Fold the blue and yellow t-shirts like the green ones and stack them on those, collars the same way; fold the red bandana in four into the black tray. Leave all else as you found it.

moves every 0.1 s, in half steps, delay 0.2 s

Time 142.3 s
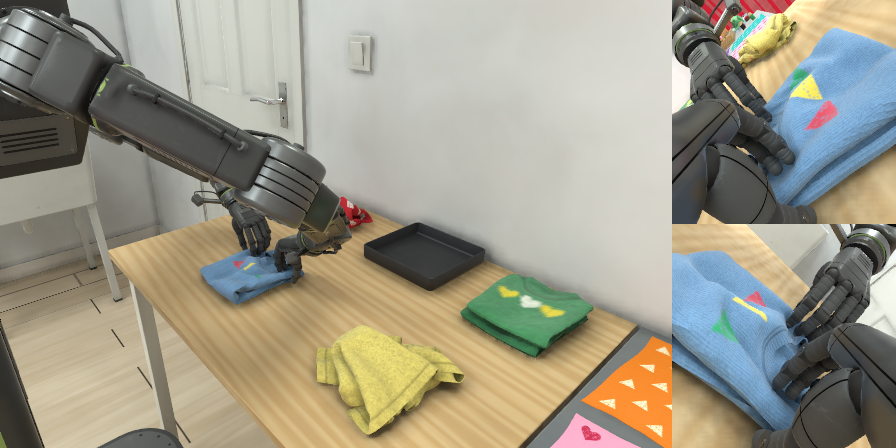C525 R471634475487598516437479575034t512516604i517562606m503562605r489563602l477565592e480554394 L447633500513598484438521575034t512484605i518438605m503438605r489437602l477435592e362565537

hold
R498498501
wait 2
R496498501t501502500i500497500m500499500r500495500l500495500 Lt501497499m500501500r500504500l500504500
Rt501508499i500494499m500498499r500493500l500493500 L499500498t501491499i500503500m500502500r500506500l500506500
R494500502t500504500i500497500m500496500r500496500l500496500e503496510 L501500497t500496500i500504500m500504500r500504500l500504500
R495500504t500506499i500496499m500498499r500495500l500495500 L501500496t500495500i500502500m500501500r500503500l500503500
R495500504t500499500i500498500m500499500r500499500l500499500 L501500496t500501500i500501500m500502500
R495500504t500503500i500496500m500495500r500497500l500497500 L501500496t500497500i500504500m500505500r500504500l500504500
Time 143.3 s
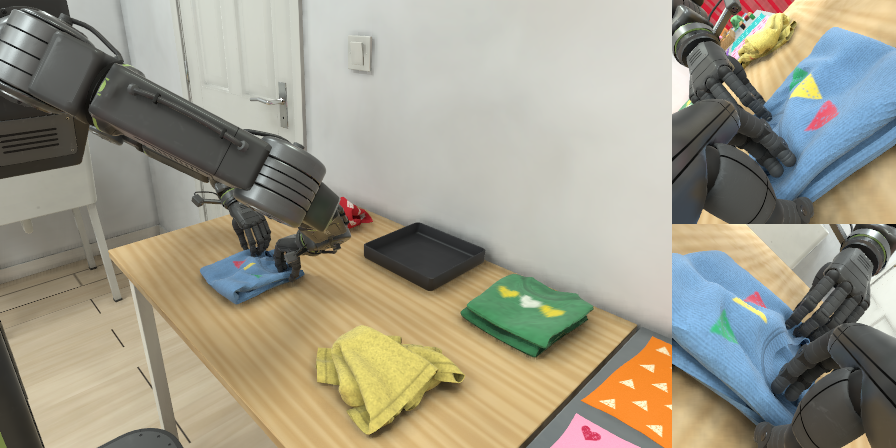C525 R471634476487598516437479575025t513521604i517558605m503560605r489558602l477559592e480554394 L447634500513598484438521575025t513478604i517440605m503440605r489442602l477440592e362565537

Rt500502501m500496501 L503502495
R494500502i500496500m500496500r500496500l500497500 Lt500496500i500504500m500505500r500504500l500504500
R494500502t500503500m500496500 L501500496t500497500i500504500m500504500
R495500504t500505498i500497499m500498499r500494500l501494500 L501500496t500496499i500502500m500502500r500504500l500504500
R495500504t501514496i500493498m500496499 L501500496t501487496i500507498m500504498r500504500l500504500
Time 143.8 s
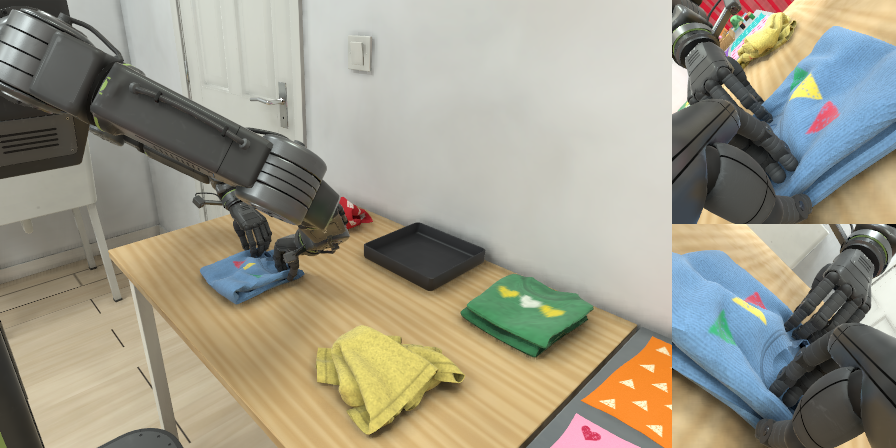C525 R470635477487598516437479575018t513524605i517553605m503555605r489554602l476556592e480553395 L448634499513598484438521575017t513475604i517445605m503446605r489446602l477445592e363565537

Rt502520492i500489496m500495498r500496500l500495500 L503500495t502479492i500511496m500506497r500505500l500504500
R494500502t502518494l500498500
R494502502i500492497m500496499r500498500l500498500 L503500495m500504499l500502500
R494502502 Li499507498
R495502504t501512495i499490497m500496499r500498500l500498500 L501502497t501489495i499508498m500504499r500501500l500502500
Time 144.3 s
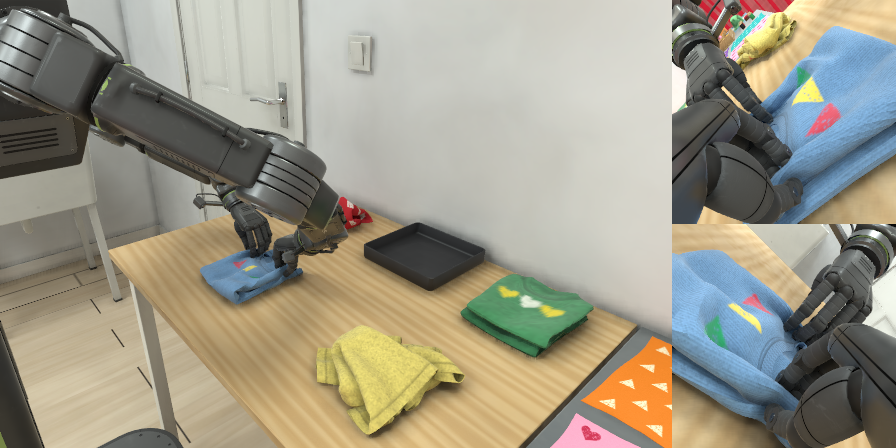C525 R470635477487598516437479575002t513535601i517549604m503550604r489548602l477550592e480553396 L449634498513598484438521575001t514464601i518451604m503450604r489451602l477449592e364566536

Rt501513495i499489497m500495499r500498500l500498500 Lm500505498
R496498501t501513494r500498500 L499500498t501488495i500509497r500502500
R500492500t502514494i500488496r500498500l500498500 L500492500i500509497m501505499l500501500
R500486500m501495498r500497500l500498500 L501486502t502487495l500501500
R503480501t502515493 L499480503m501506499r500501500
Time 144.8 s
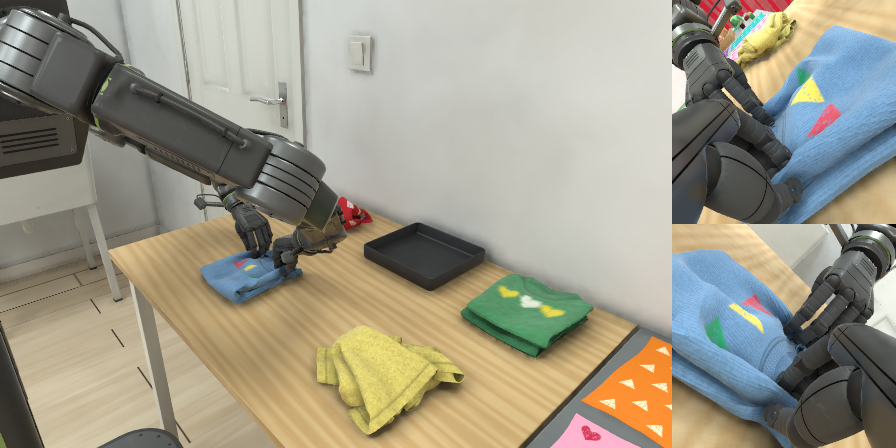C525 R469635478487598516437479575001t513535602i517549605m503549605r489546603l477547592e480554396 L449635498513598484438521575001t513464601i518451604m503451604r489453602l477452592e364566536

R503476501i499488495m500495498 L499478503t501486494i499510497m500506498r500501500l500501500
R503474501 L499476503r500502500l500502500
R502476499m500495498 L499476504i499511496m500506497
R502482499 Lt502485493m500507497
hold
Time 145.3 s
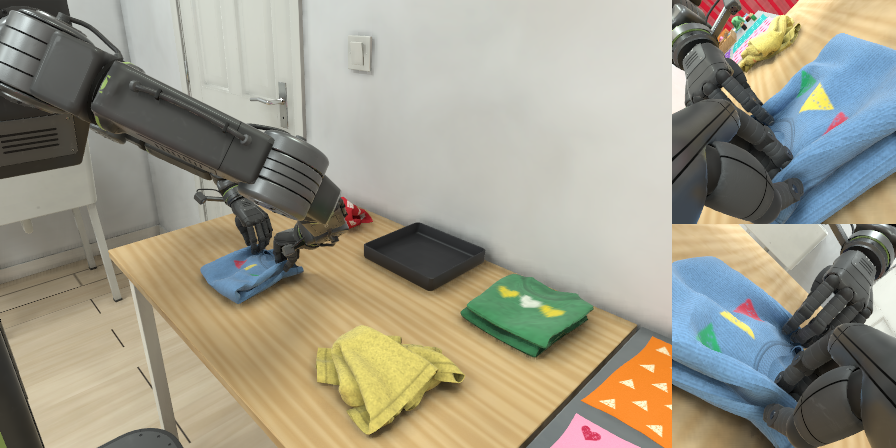C525 R470631478487598516437479575001t513535602i517548605m503548605r489543603l477545592e481552395 L449631499513598484438521575000t513464602i517451605m503451605r489455603l477454592e364564537

hold
Li500511496
Rm500495498
Lr500501500
Rt502516493l500499500 L497498499l500501500
R497506499i500487495 L497496499
R497514499 L500494500
R499520498 L500492500
